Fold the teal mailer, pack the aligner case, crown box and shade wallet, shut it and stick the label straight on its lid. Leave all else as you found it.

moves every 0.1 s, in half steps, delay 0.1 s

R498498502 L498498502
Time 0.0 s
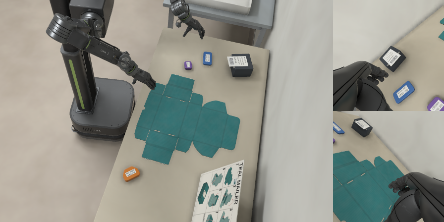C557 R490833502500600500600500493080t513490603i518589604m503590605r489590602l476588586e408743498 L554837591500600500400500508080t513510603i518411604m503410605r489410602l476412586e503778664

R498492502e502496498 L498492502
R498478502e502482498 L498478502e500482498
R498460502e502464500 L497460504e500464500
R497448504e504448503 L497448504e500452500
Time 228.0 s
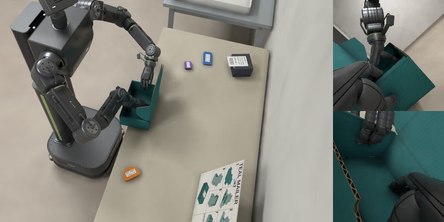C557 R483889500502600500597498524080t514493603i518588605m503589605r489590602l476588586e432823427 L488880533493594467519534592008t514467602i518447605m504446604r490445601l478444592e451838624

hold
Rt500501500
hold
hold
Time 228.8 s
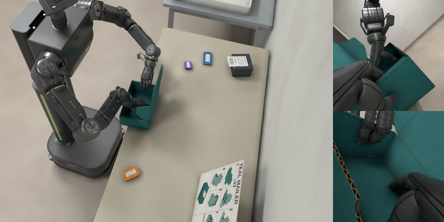C557 R483889500502600500597498524080t514493603i518588605m503590605r489590602l476588586e432823427 L488880533493594467519534592007t514467602i518448605m504447604r490446601l478444592e451838624

L497502493531500495500
L497502493535500493500
Rt499500500 L497504493537500494500t504472485i499518493m500507498r500504499l500503500
L499506494538500492500
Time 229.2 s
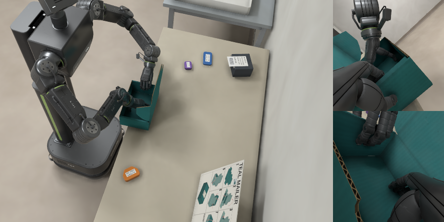C557 R483889500502600500597498524080t514493603i518588605m503590605r489590602l476588586e432823427 L488880533496598483520518596007t514467602i518448605m504447603r490447601l478446591e454837623

L497506493538500492500t504471484l499501500
L499508494536498491500
L499508496525498494500t504470482m500505499l499501500
hold
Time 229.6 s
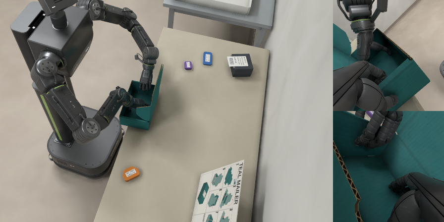C557 R483889500502600500597498524080t514493603i518588605m503590605r489590602l476588586e432823427 L488880533501600502520498598007t514468603i520449604m504448603r489448601l477447591e459836619

L498506502496500501500
L499504504481500505500
L499504506470500507500t504468481l500501500
L499504506466500509500
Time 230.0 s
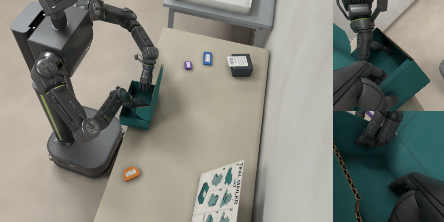C557 R483889500502600500597498524080t514493603i518588605m503590605r489590602l476588586e432823427 L488880533500600499520501598006t514468603i520450604m504449604r489449601l477448591e459836619

L499502506464500509500
L499500504465500507500i496516494m500505499r500502499l501502500
L500500502465500507500
L500500502463500506500
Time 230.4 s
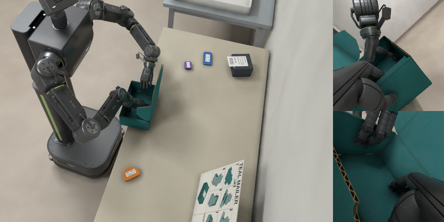C557 R483889500502600500597498524080t513493603i518588605m503589605r489590602l476588586e432823427 L488881533496598480520521596003t514465602i517450605m504449604r489448601l476447592e455836623

L502500502462498508500
L502498502463498506500t505471483m500506497r501503499l502505499
L502498500473498504500
Rm502498501
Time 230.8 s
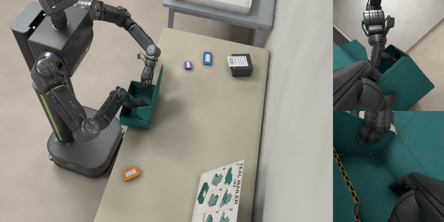C557 R483889500502600500597498524080t513493603i518588605m503590605r489590602l476588586e432823427 L488880533491592462520539590004t513466602i514450605m504450605r489448601l476445592e450838624

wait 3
Rm502497502
hold
Lt504470483i503516493m500504498r500502500l500506499
hold
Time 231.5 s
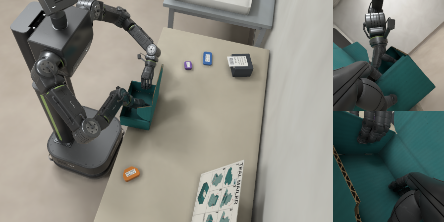C557 R483889500502600500597498524080t513494603i518588605m504591605r489590602l476588586e433823427 L488880533491591460520541589004t514467603i514450605m504450604r490449601l477445592e449839624

Rt501500500
hold
Rm501496501 Lt502470483i499515494r500503499
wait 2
Rm501495502
hold
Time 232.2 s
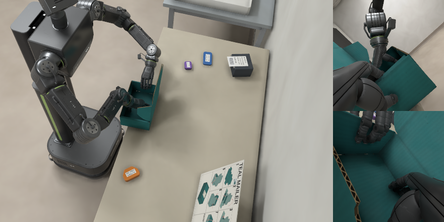C557 R483889500502600500597498524080t513494603i518588605m504591605r489590602l476588586e433823427 L488880533491591460519541589004t515467603i519450605m503450604r490449601l478445592e449839624

Rt502500500
hold
hold
hold
Rm500494502
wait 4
Rm501493502
Rt503500501
hold
L498500500502496498500
Rt503500500 L498500498513496496500
L499500496523498496500
L497502493527498494500
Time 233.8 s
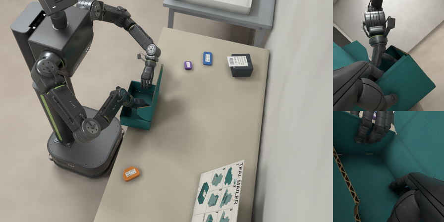C557 R483889500502600500597498524080t513494603i518588605m503590605r489590602l476588586e433823427 L488880533492593463519538591004t514466603i520450605m503449604r490449601l478445592e450838624

L497502493529498494500t501471482i497516493l498506499
Rt502500500 L497504493532498493500
L497504493533498493500
Rm501493501 L499506494533498493500t502471483m501506498l501506499
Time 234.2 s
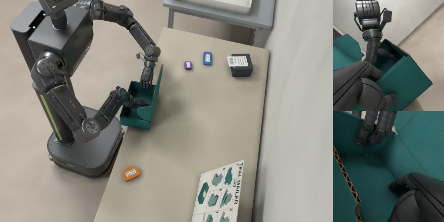C557 R483889500502600500597498524080t514493603i518588605m503590605r489590602l476588586e432823427 L488880533496598479520522595003t514465602i518450605m503449604r490449601l476448592e454836623

L499506494535498493500
Rt501500500 L499508494535498493500
Rm501492502 L499510494527500494500
L501514496517500497500
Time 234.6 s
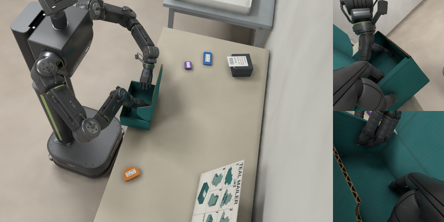C557 R483889500502600500597498524080t514493603i518588605m503590605r489590602l476588586e433823427 L488881533500600498520502598003t513466603i518450605m504449604r490449601l476450592e459836620

L500518498t502470482m500504499
L500520500
L500522500t504469481i499518491m500507496r500502500
Rm502491502 Lt503473485i499516493m500507497l501502500
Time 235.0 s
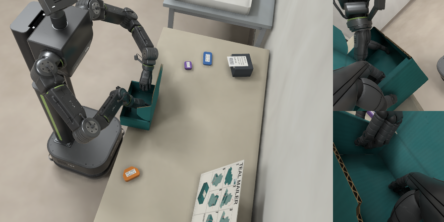C557 R483889500502600500597498524080t514493603i518588605m503591605r489590602l476588586e433823427 L488881533502600504521496598004t513466603i518451605m504450604r490450601l477451592e461836618

Lt501488495i500507498m500503499r500501500l500501500
Rt501500500 Lt499500500i501499501m500499501r500499500l500499500
Rt500500499m501490502 Lt500501500m500498501r500498500
Rt499500500m501490502 L500508500t500499500m500499500r500499500
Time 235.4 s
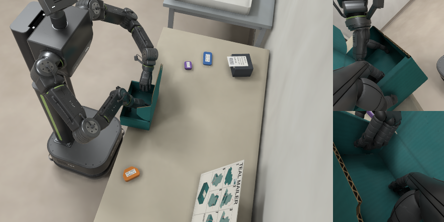C557 R483889500502600500597498524080t514493603i518588605m503591605r489590602l476588586e433823427 L488882533501600505520495598005t513468603i518450605m504450604r489450601l477451592e460836618

L498494500t500499500i500499500m500499500r500499500l500499500
L498480502t500500499i500499499m500498500r500498500l500498500
L498458500t500508499i500493499m500493500r500493500l500493500
Rm501491503 L498436500t500506500i500496499m500498500r500498500l500494500
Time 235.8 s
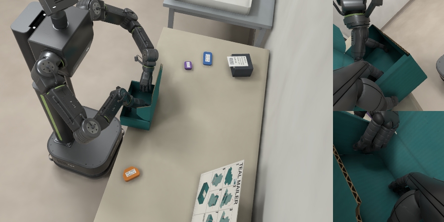C557 R483889500502600500597498524080t514493603i518588605m503590605r489590602l476588586e433823427 L488882533501600505520495598009t513469603i518448605m504448605r489448601l477450592e460836618

L500420500t500510501i499492500m500494500r500494501l500492500e525468510
L500414500t499508502i500494501m499495501r500495501l500492500e534454514
L500432500i500496501e531458511
Lr500497500e519472507
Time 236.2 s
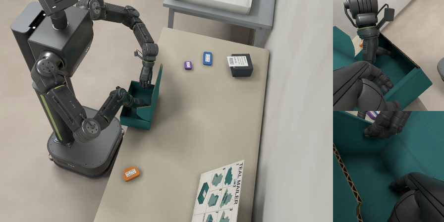C557 R483889500502600500597498524080t514493603i518588605m503590605r489590602l476588586e432823427 L488871533501600505520495598025t513479604i518440605m504441605r489442602l477441592e464832620

hold
hold
hold
Rm502491502
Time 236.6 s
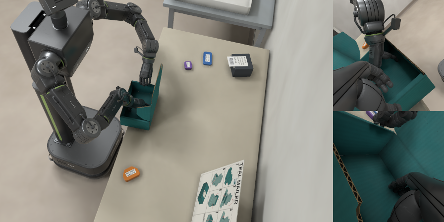C557 R483889500503600500597497524080t514493603i518588605m503590606r489590602l476588586e432823427 L488866533501600505520495598030t512482605i518439605m503439605r489439602l477437592e466828620

Rt499501500
hold
hold
hold
Rm501490501
hold
hold
Rt498501500
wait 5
Rm502490502
hold
hold
hold
hold
Rm502490503
hold
hold
hold
hold
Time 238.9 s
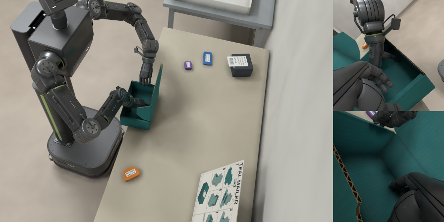C557 R483889500502600500597498524080t513493603i518588605m503590606r489590602l476588586e432823427 L488866533501600505520495598030t512482605i518439605m503439605r489439602l477437592e466828620

Rm501490502
hold
hold
hold
hold
hold
hold
Rm501490501
hold
hold
hold
Rt500501500m502490502
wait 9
Rm501490503
hold
hold
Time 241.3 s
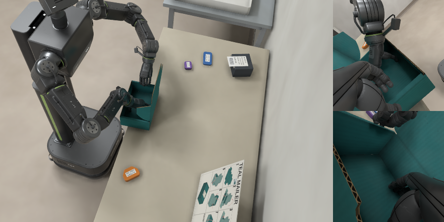C557 R483889500502600500597498524080t513493603i518588605m503590605r489590602l476588586e433823427 L488866533501600505520495598030t512482605i518439605m503439605r489439602l477437592e466828620

hold
hold
hold
Rm501490502
hold
hold
Rt501500500
hold
Rm501490501
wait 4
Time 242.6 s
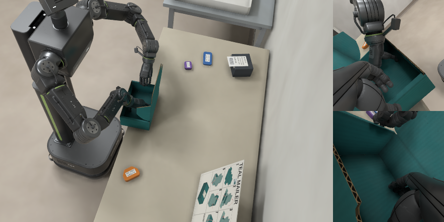C557 R483889500502600500597498524080t513493602i518588605m503590605r489590602l476588586e432823427 L488866533501600505520495598030t512482605i518439605m503439605r489439602l477437592e466828620

hold
Rm501490502
hold
hold
hold
hold
Rm501490503
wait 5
L500482510495488507500t500505500i500496500m500495500r500496500l500495500
Rm501490502 L501468522491476517500t500510500i500490500m500490500r500490500l500490500
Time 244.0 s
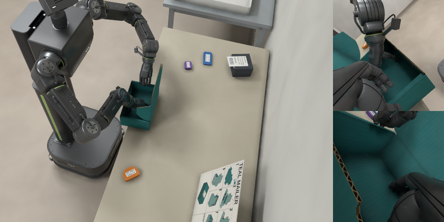C557 R483889500503600500597497524080t513493602i518588605m503590606r489590602l476588586e432823427 L488866533501600505520495598030t512482605i518439605m503439605r489439602l477437592e466828620

L504470539488466522500t500515500i500485500m500485500r500486500l500488500
L506488552488464524500t500518500i500483500m500483500r500484500l500487498
Rt501500500 L509514560490462525500t500516499m500485499r500487500l500490496
L514538565492460525500i500492500r500490500l500492496
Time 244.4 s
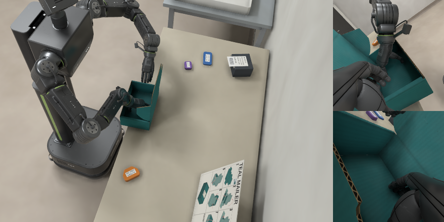C557 R483889500503600500597497524080t513493602i518588605m503590605r489590602l476588586e432823427 L489863539489599498503503600066t512500605i518421606m503421606r489422602l477422591e463825627

Rm501490501 L520558564494458525500i500495500m500496500
L527570561494458523500
L534572552497458520500l499496498
L542566541497458518500
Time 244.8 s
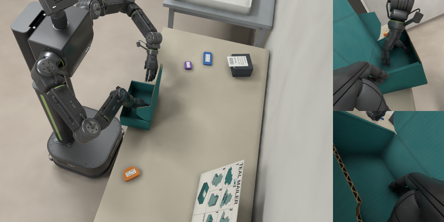C557 R483889500502600500597498524080t513493602i518588605m503589605r489590602l476588586e432823427 L492871549476597490479505598079t512506604i518414605m503415605r489415602l477418589e456821634

L552548528498456516500
L562530518496456515500
L569502509494456515500
L575478502494456515500
